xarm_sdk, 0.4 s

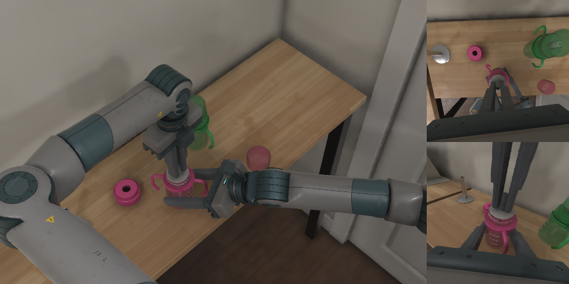R 638 309 40, 41 77 -48, 88 -47 0, 64. L 633 301 128, 0 0 -100, 68 -74 0, 13. Base. Camera -73 294 1141, 60 -6 -80, -12 -99 -2
right.set_servo_cartesian([637.5, 308.6, 39.6, 180.0, -61.0, 62.2])
right.set_gripper_position(424)
left.set_servo_cartesian([633.1, 300.8, 127.7, -179.9, 0.0, 42.6])
left.set_gripper_position(89)
base.move(0.0, 0.0, 0.0)

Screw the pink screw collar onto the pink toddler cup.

right.set_servo_cartesian([637.6, 308.5, 38.3, 180.1, -60.8, 62.1])
right.set_gripper_position(328)
left.set_servo_cartesian([633.1, 301.1, 135.5, -179.8, 0.2, 43.1])
left.set_gripper_position(183)
